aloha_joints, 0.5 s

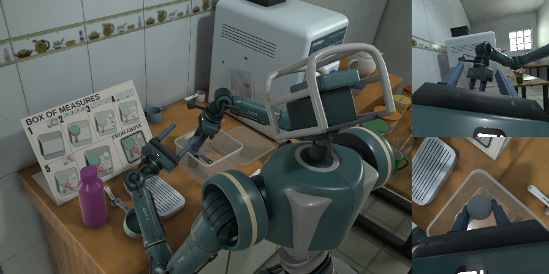R joints 70 13 -62 84 -113 86 -3, 529 35 108, 19 36 -92, 90 -43 2, 48. L joints 11 18 2 107 -57 62 -90, 454 133 226, 26 -88 39, -85 -40 -33, 72. Torso joints 330. Base. Camera -424 603 956, 68 -44 -59, -50 -86 6
[0.191, 0.323, 0.037, 1.873, -0.996, 1.081, -1.579, 0.65, 1.214, 0.231, -1.085, 1.470, -1.978, 1.494, -0.051, 0.43, 0.330, 0.000, 0.000, 0.000]

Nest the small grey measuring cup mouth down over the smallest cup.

[0.194, 0.322, 0.037, 1.869, -0.996, 1.081, -1.579, 0.65, 1.173, 0.239, -1.109, 1.464, -2.005, 1.446, -0.065, 0.37, 0.330, 0.000, 0.000, 0.000]
